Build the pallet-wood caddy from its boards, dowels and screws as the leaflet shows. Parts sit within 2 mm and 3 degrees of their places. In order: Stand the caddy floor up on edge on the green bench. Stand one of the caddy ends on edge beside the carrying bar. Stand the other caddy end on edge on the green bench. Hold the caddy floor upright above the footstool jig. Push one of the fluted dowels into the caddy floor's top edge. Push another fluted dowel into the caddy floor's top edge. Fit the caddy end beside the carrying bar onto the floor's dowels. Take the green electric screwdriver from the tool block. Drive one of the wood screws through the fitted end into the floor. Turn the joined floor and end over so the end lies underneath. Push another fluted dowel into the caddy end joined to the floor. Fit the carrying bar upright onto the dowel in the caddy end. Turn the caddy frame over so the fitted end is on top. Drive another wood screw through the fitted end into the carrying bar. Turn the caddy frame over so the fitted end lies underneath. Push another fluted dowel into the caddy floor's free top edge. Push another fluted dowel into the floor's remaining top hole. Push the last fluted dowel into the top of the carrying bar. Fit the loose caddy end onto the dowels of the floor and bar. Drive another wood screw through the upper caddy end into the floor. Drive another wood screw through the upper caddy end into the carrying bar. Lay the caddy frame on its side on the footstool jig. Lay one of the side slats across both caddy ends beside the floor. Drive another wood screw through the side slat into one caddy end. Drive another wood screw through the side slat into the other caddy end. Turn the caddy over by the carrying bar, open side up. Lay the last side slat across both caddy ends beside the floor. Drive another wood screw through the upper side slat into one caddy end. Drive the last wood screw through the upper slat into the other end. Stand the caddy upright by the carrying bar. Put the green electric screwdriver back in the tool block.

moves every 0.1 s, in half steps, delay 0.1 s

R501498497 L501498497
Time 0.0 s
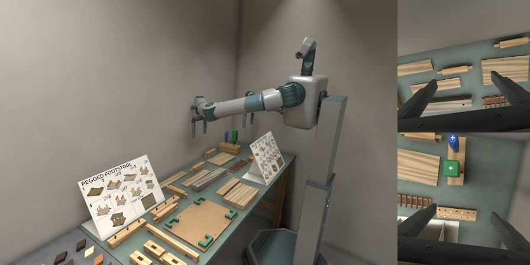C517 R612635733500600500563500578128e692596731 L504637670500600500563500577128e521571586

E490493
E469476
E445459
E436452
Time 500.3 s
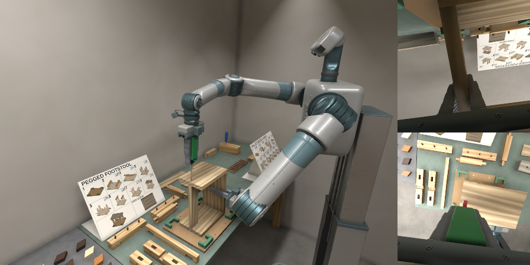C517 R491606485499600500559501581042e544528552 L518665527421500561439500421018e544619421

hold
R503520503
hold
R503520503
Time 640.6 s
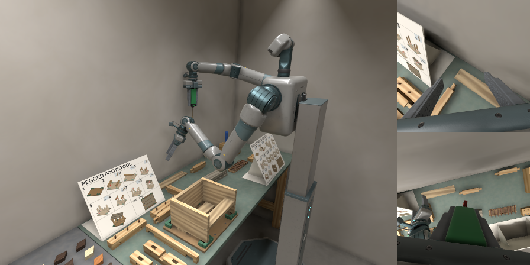C517 R490575650499600500585500552042e569515682 L451651596453588493487501599098e538635554

L522544516514464479500
L521542517514462479500
L519542518514462479500
L517542519513462477500
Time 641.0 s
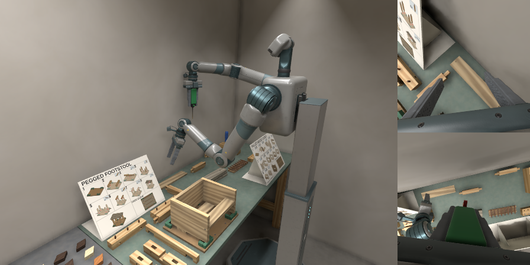C517 R490575650499600500585500552042e569515682 L454660599467594492465495593098e540632562

L516540521513464477500
L514538522513464477500
L511538521511462479500
L510536523511462481500
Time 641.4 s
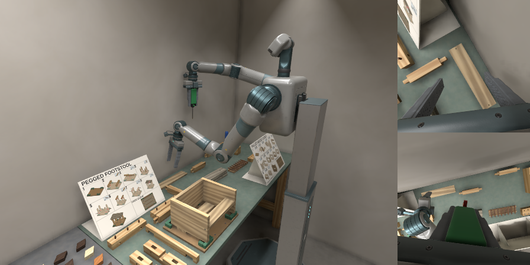C517 R490575650499600500585501552042e569515682 L456666602480598493446495584098e540629568

L508534524511464481500
L508534524511466481500
L506538521509470483500
L507546515507474487500
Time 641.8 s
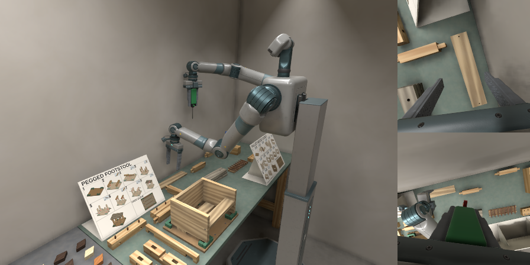C517 R490575650499600500585501552042e569515682 L457673607493600497428497570098e537625573

L505556509504482492500
L504564505
L503558500502496499500
L502544499
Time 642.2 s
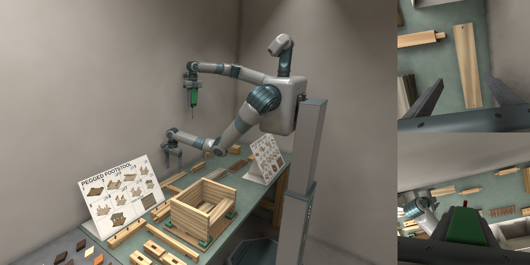C517 R490575650499600500585501552042e569515682 L458684609500600499420501560098e536623574

L502524499
hold
hold
hold
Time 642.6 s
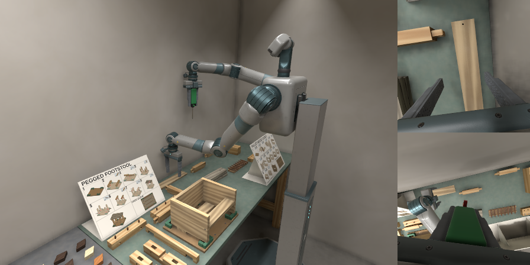C517 R490575650499600500585501552042e569515682 L458689609501600500420500560098e535624573

hold
hold
hold
L500496500
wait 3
L502504499500500500503
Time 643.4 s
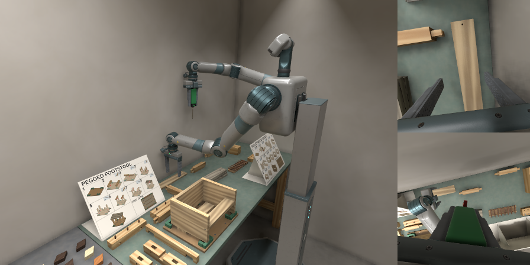C517 R490575650499600500585501552042e569515682 L458689610500600500420500560098e535623574

L502514499
L502528499
L502538499
L502542499501500502500
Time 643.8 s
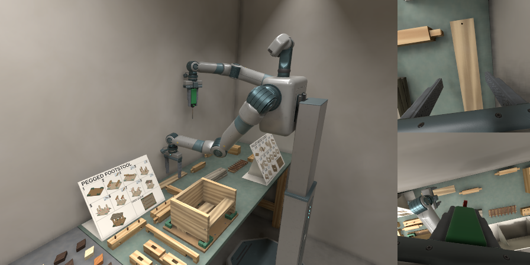C517 R490575650499600500585501552042e569515682 L458691610501600500420501560101e535623573

L502540499
L503534498
L502526499
L503518498
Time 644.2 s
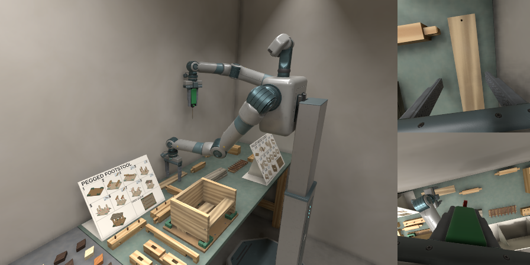C517 R490575650499600500585501552042e569515682 L457699609500600500420500560101e534624572

L502510499
hold
hold
hold
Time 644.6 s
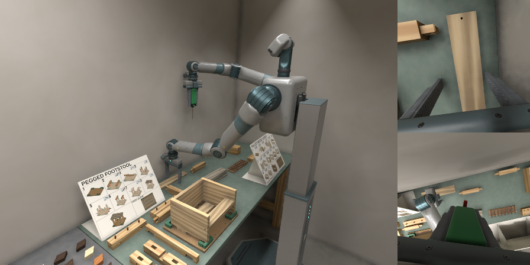C517 R490575650499600500585501552042e569515682 L458701609500600500420500560101e534624571

L502496499500500500460
L502496499500500500460
L502498499500500500460
L502498499500500500460
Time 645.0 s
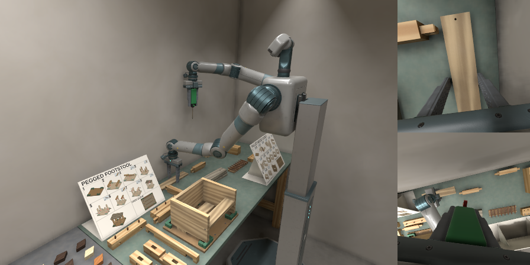C517 R490575650499600500585501552042e569515682 L457701610500600500420500560058e534624571

L502498499500500500460
L502498499500500500490
L502498499500500500490
L502498499500500500490
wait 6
R506486505 L502492499
R512472516 L502486499
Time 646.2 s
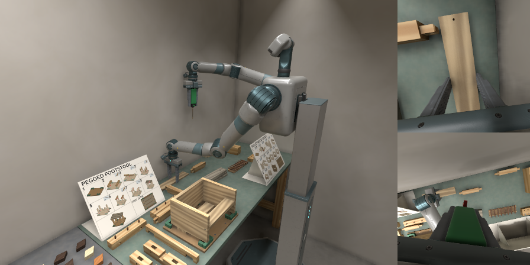C517 R490575650499600500585501552042e569515682 L457701610500600500420500560057e534624571

R522448531 L503470500498502501500
R531430544 L506454501e500498503
R539416554 L507432502
R540408558 L511418504501500502500
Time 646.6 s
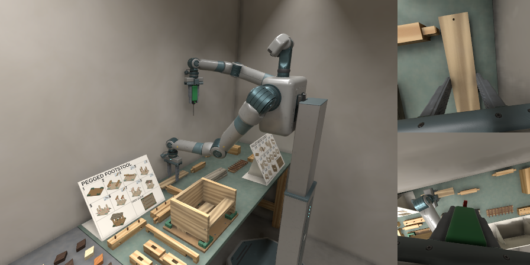C517 R493567656499600500585501552042e575511686 L458696610500600500420500560057e535625572

R539404561 L522416516e511494514
R539406561 L539426531503500500500e515500506
R538410559 L558444549504500502500e515510493
R536414553e530450500 L573462562504502502500e518518484
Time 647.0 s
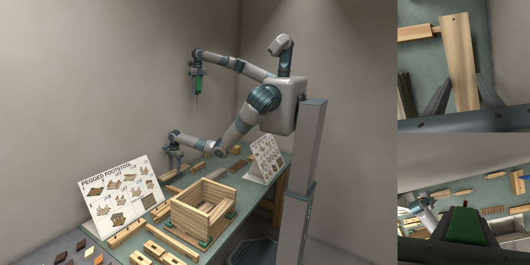C517 R500551667499600500585501552042e581503689 L462683613499600501420498560057e539625573

R529430541e525448493 L584478569504502502500e516520478
R522448529e515460491 L587490574504504502500e510518477
R513470513e505480494 L590504574504504502500e507514482
Re498494494 L590514574503504500500e507508490
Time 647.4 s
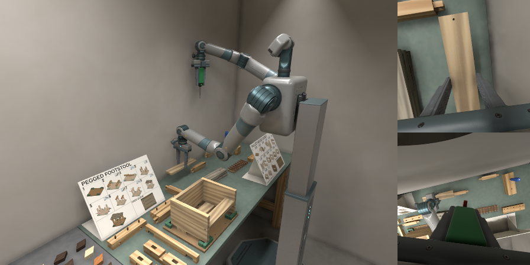C517 R505540674499600500585501552042e586496688 L476679626496600502421495561057e542629569

L590520574502504499500e507502502
L589518576502504499500e499494508
L586510575499504498500e491488515
R503496498 L583498575499502498500e486480524
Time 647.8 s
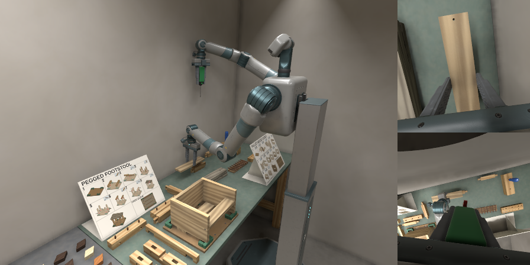C517 R505539675499600500585500552042e586496688 L489682638496600503423495563057e543630569

L579480573498500497500e485470537
L575464574499496496500e480462543
L568450569499494496500e474456548
L560444562499494496500e478454550
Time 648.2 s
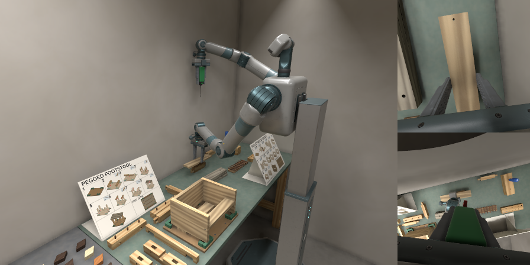C517 R505539675499600500585501552042e586495688 L503680651497600501423497563057e542626574

L547450547499496496500e480458543
L533460533499496496500e480466533
L517476515e482478519
hold
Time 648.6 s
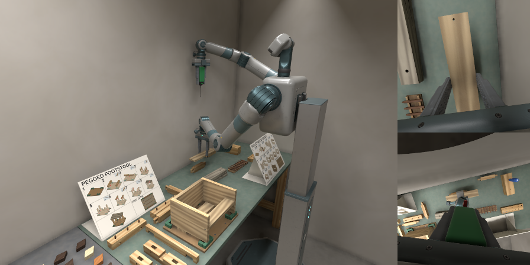C517 R505539675499600500585501552042e586495688 L512672661499600500421499561057e538619581

hold
L500498497
hold
hold
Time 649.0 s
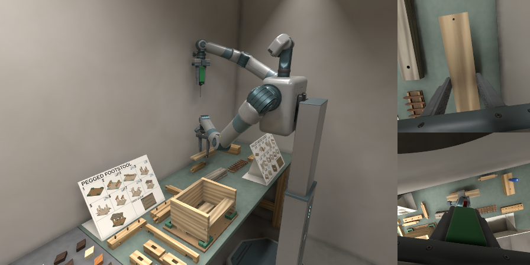C517 R505539675499600500585501552042e586495688 L512671662500600500420500560057e537618581

hold
R501496494
R498496491 L501498494
hold
hold
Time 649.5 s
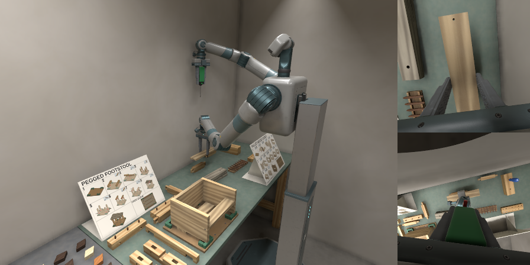C517 R504539675499600500585501552042e586495688 L513671662500600500420500560057e537619581

hold
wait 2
Le483490501
L500496497e469488496
Le462486494
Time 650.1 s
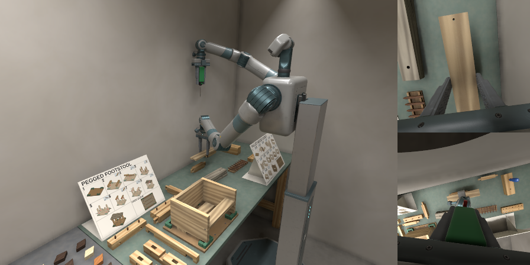C517 R504539675499600500585501552042e586495688 L513671662500600500420500560057e535618581

hold
hold
hold
hold
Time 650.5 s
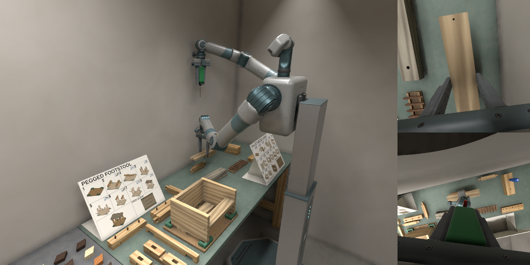C517 R504539675499600500585501552042e586496688 L512671662500600500420500560057e533617580

B499500501
B491498510
B477495526
B463491543
